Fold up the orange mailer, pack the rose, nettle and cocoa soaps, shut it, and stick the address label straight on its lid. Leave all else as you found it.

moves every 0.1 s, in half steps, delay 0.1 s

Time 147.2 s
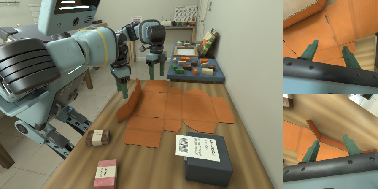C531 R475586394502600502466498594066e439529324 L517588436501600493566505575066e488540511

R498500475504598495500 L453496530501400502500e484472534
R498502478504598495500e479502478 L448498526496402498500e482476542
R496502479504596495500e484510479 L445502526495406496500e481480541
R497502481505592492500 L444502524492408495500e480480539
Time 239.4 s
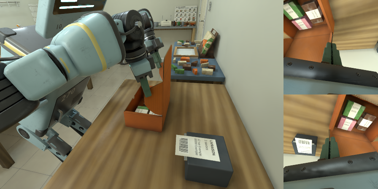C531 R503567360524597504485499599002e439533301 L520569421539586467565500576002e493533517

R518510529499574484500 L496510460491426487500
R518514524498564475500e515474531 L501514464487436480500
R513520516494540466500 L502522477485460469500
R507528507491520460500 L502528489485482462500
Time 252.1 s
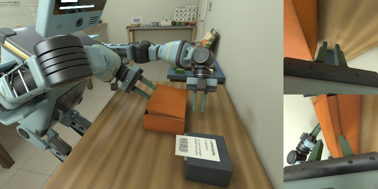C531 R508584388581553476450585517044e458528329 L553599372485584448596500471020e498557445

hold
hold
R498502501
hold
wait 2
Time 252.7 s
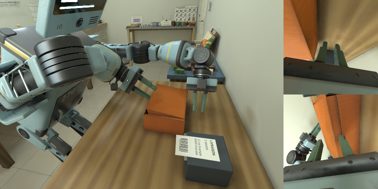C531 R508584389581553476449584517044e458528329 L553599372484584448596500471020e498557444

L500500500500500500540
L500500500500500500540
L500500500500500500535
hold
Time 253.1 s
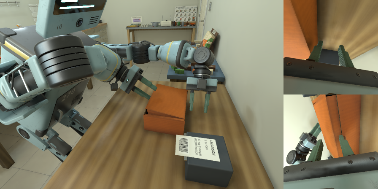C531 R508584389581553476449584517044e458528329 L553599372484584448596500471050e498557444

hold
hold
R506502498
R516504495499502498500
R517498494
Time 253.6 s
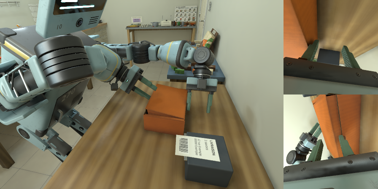C531 R509584389581553477449585517044e458529329 L553599372484584448596500471063e498557444

R511484495
R509470496
R511460495e487478494
R516456495e484474494
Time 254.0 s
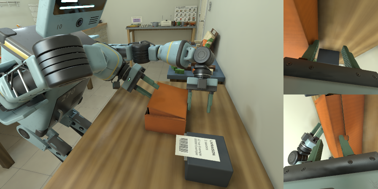C531 R511581388581553476449585517044e457528329 L553599372485584448596499471062e498557444

R519456493
R522456493
R523456492e496504486
R525462491e501514487
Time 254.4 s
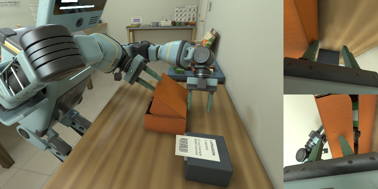C531 R514572387581553476450585517044e454523327 L553599372485584448596499471062e498557444

R528466489e498506489
R531466489
R531470489
R528474489
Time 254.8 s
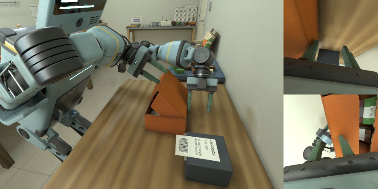C531 R519563386581553476450585517044e453524325 L553599372485584448596499471062e498557444

R527480490
R516484492
R501484497e502504499
R483480504e502508496
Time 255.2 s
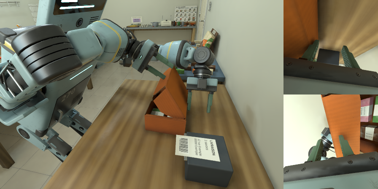C531 R523559384581553476450585517044e453523325 L553599372485584448596499471062e498557444

R469474511e499500498
R467478512
R481486507
hold
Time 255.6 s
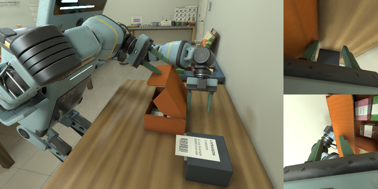C531 R518554386581553476450585517044e453523325 L553599372484584448596500471063e498557444

hold
hold
R452506503503498512460
R406518506508496523460
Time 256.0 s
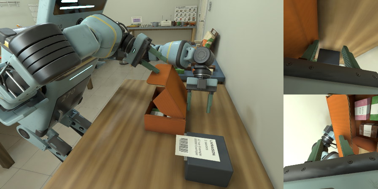C531 R517553386581553476450585517044e452523325 L553599372484584448596500471063e498557444

R410546496507498522463
R439578487505500516500e499526472
R474596481e506538472
R497596481501500502500e512546482
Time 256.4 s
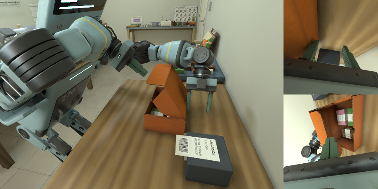C531 R500563385574565480438576519000e451525320 L553599372484584448596500471063e498557444

R515588483497500495500e518548491
R531578485496500491500e518544498
R543564486497500492500
R550556485
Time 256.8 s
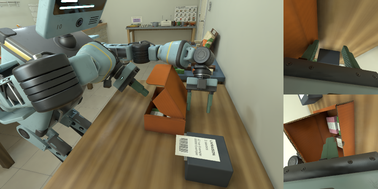C531 R503582381575562479441578519000e454535317 L553599372484584448596500471063e498557444

R545554485505498511500
R539552487508498528500
R530548490512500540500
R520544494514500543500
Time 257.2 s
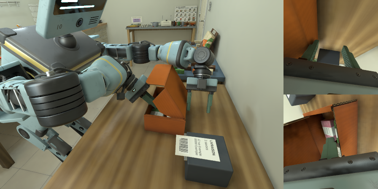C531 R514594378570569481434573520000e456543315 L553599372484584448596500471063e498557444

R509526499511500528500
hold
hold
hold
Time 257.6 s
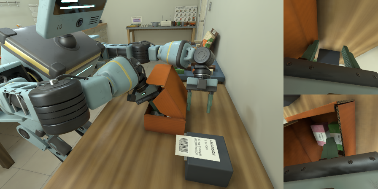C531 R516600378554583486421555525000e456546315 L553599372484584448596500471063e498557444

hold
hold
R500508500498500501500
R499516498e502500503
R502514499
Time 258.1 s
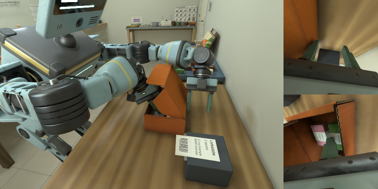C531 R516601378554583486421555525000e456546315 L553599372484584448596500471063e498557444

R503504498499500498500
R509504496498500497500
R516504495497500492500
R518504495498500489500
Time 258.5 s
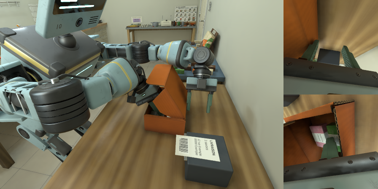C531 R517602377555582485421557524000e457546316 L553599372484584448596500471063e498557444

R516502495496500491500
R511496495497500492500
R503488498
R502488499500500500500
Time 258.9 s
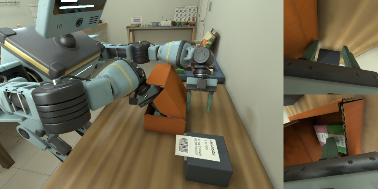C531 R520602376560578483425563523000e457547316 L553599372484584448596500471063e498557444

hold
hold
hold
R481482507496500491500
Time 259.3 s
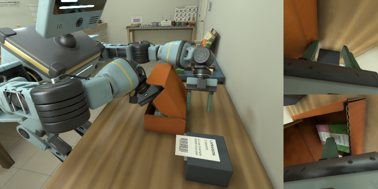C531 R520600376560578483425563523000e456546316 L553599372484584448596500471063e498557444

R463464512493500478500
R452450514489500469500
R448442515491500468500e495462510
R444434520
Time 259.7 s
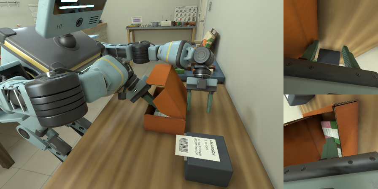C531 R510590379575563479440578519000e455540316 L553599372484584448596500471063e498557444

R438428521500500500500
R440418522503500512500
R450416522504500517500
R471446514503500512500
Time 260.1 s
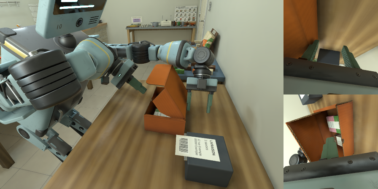C531 R499575383573566480437576519000e453532317 L553599372484584448596500471063e498557444

R492482505
hold
hold
R494460513507502526540
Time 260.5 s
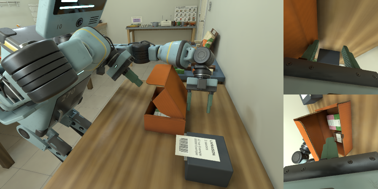C531 R496571384570568481435573520000e452528318 L553599372484584448596500471063e498557444

R491422527514502551540e492462522
R511420524517500556540
R536444512516498551532
R550460501517500549500
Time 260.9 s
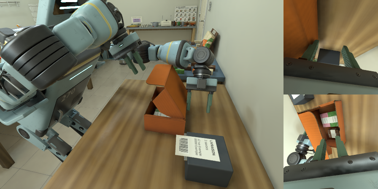C531 R497557388543589488414545526033e451523322 L553599372484584448596500471063e498557444

R556480495514500543500
R560498490512500537500
R562506489511502536500
R558522487510502534500e530518557
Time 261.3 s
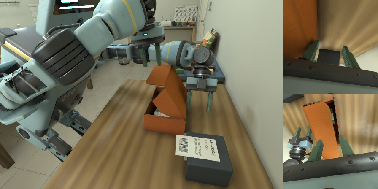C531 R510553387512599498405512528044e457526331 L553599372484584448596500471063e498557444

R552538485508500531500e523516554
R533536488505500518500e513512532
R511524495e503506505
R494520499497502492500
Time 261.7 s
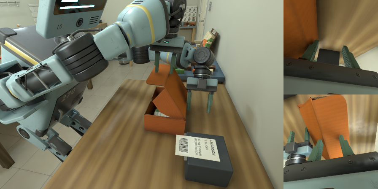C531 R519560386493600503404492527044e463530342 L553599372484584448596500471063e498557444

R483522504495502482500
R477526505493500474500
R475530506490500470500
R484524505491500468500
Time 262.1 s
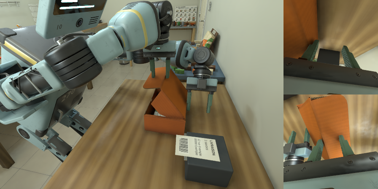C531 R515565386508600499404508528044e460530334 L553599372484584448596500471063e498557444

R496516500491500468500
R503512498490500466500
R508512497487500465500
R509512496487500465500
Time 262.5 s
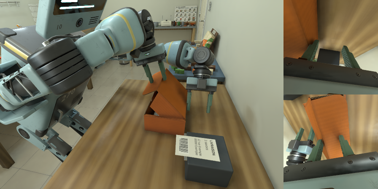C531 R514568387533594492410534527044e457530327 L553599372484584448596500471063e498557444

R511512495490500466500
R508508497493500478500
R503502498497500492500
hold
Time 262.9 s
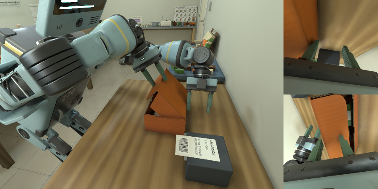C531 R515570386551585486419553525044e455529324 L553599372484584448596500471063e498557444

hold
R506504498
R511506498499500498500
R508514497497500492500
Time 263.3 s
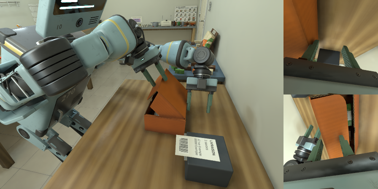C531 R516570386551585486419553525044e455529324 L553599372484584448596500471063e498557444

R502522499496500486500
R498526501494500480500
R497526502493500478500
R494526502493500478500
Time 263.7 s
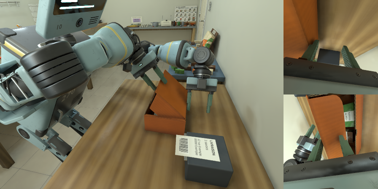C531 R516574386561578484426563523044e455530323 L553599372484584448596500471063e498557444

R492526503493500478500
R494526502493500478500
R494526502491500479500
R493526500493500481500
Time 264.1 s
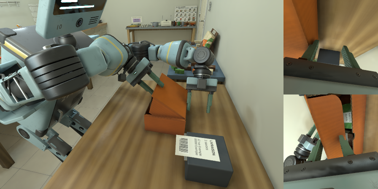C531 R514579387573566480437575520044e456532323 L553599372484584448596500471063e498557444

R494524499494500483500
R496520500496500486500
R496516500
R494510499506502527500
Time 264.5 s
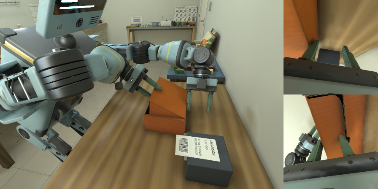C531 R512584387580556478447583517044e458534325 L553599372484584448596500471063e498557444

R491504501516502559500e490496485
R491502504522500567500
R489504505521500562500
R489514505515500545500
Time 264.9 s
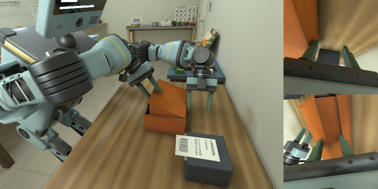C531 R510585388552584486420554525044e457534323 L553599372484584448596500471063e498557444

R491526504508500528500
R492532503
R494534502500500504500
R497532502
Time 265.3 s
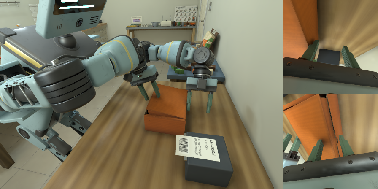C531 R508590388537593490412538527044e458538322 L553599372484584448596500471063e498557444

R498530501
R500518500
R500506500
hold
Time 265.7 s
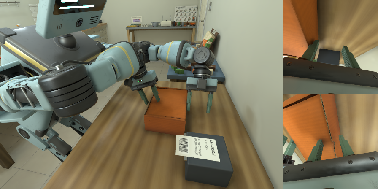C531 R508594388537593490412538527044e459541322 L553599372484584448596500471063e498557444

hold
R503456491500498500486e487474491 L513478539500500500460
R508418471500498496500e475454483 L526456578500500500460
R521428432497500488500 L518446595503498498460
R531468390494500480500 L495452589512498497460
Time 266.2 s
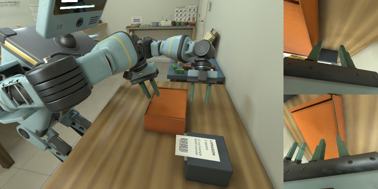C531 R510583384540591490412541526030e457536320 L556593383485584448596500471039e502554454

R537488365494500475500 L473464577520500494468e513458601
R536494363492498472500 L454472570525500494500e502452589
R524502368488498460500 L443474570526498493500e495450581
R509514378485498448500e406540413 L447474565526498493500
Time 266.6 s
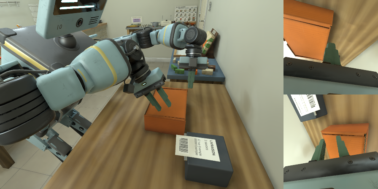C531 R518580355557581486423559523030e444538303 L549585400489592461596499472000e505545476

R494520406484498446500e415538431 L467484541517500496500
R483524440484498449500e435544451
R479526456485496450500
R486530459487496451500
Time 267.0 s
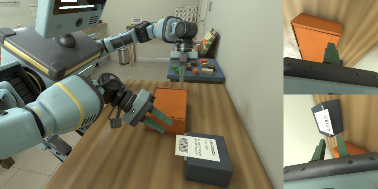C531 R516585337584550479452586514030e426547287 L543582407492595470596499473000e503539486

R497532459489498453500
R501526468489498464500
R502514484493498481500 L500500500
hold
